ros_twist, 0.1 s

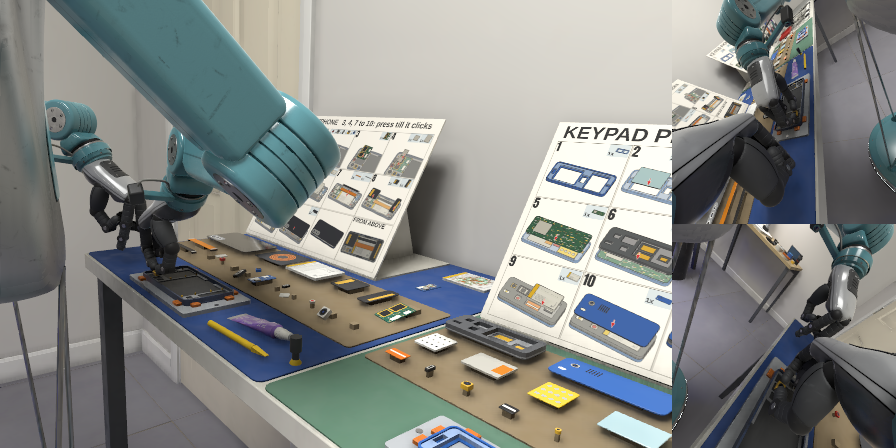R 306 102 12, 0 2 -100, -2 100 2, 1, tips 18 34 107, 19 57 108, 6 43 69. L 285 215 42, 0 0 -100, -59 81 0, 0, tips 21 -44 80, 17 -48 124, 6 -44 75. Base. Camera 24 -680 252, 61 77 -19, 78 -62 4

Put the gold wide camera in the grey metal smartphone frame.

right_twist: {linear: {x: -0.007, y: 0.007, z: -0.020}, angular: {x: 0.00, y: 0.00, z: -0.09}}
right_gripper: {position: 0.000}
right_thumb: {thumb_x: 0.000, thumb_y: 0.000, thumb_z: 0.000}
right_index: {index_x: 0.000, index_y: 0.000, index_z: 0.000}
right_middle: {middle_x: 0.000, middle_y: 0.000, middle_z: 0.000}
left_twist: {linear: {x: 0.000, y: 0.000, z: 0.000}, angular: {x: 0.00, y: 0.00, z: 0.00}}
left_gripper: {position: 0.000}
left_thumb: {thumb_x: 0.000, thumb_y: 0.000, thumb_z: 0.000}
left_index: {index_x: 0.000, index_y: 0.000, index_z: 0.000}
left_middle: {middle_x: 0.000, middle_y: 0.000, middle_z: 0.000}
cmd_vel: {linear: {x: 0.000, y: 0.000}, angular: {z: 0.00}}
